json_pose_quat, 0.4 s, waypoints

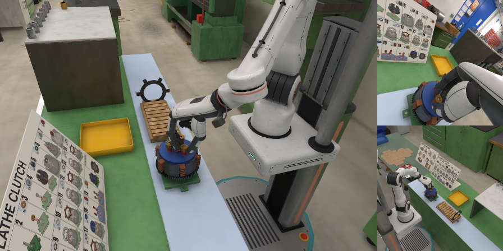R 450 117 973, 5 -5 -100, 68 -73 7, 17, tips 23 48 176, 34 85 177, 9 87 178, -14 57 92, -31 56 82. Base. Camera 642 705 1498, -26 -77 -59, -95 30 4
{"arm": {"position": [0.450, 0.117, 0.973], "rotation": [0.033, 0.930, 0.366, 0.014], "gripper": 0.017, "thumb": [0.023, 0.048, 0.176], "index": [0.034, 0.085, 0.177], "middle": [0.009, 0.087, 0.178], "ring": [-0.014, 0.057, 0.092], "little": [-0.031, 0.056, 0.082]}, "base": [0.000, 0.000, 0.000]}

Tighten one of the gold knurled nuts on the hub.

{"arm": {"position": [0.452, 0.119, 0.972], "rotation": [0.039, 0.973, 0.225, 0.012], "gripper": 0.000, "thumb": [0.022, 0.060, 0.173], "index": [0.033, 0.081, 0.177], "middle": [0.009, 0.080, 0.176], "ring": [-0.014, 0.058, 0.086], "little": [-0.030, 0.057, 0.077]}}
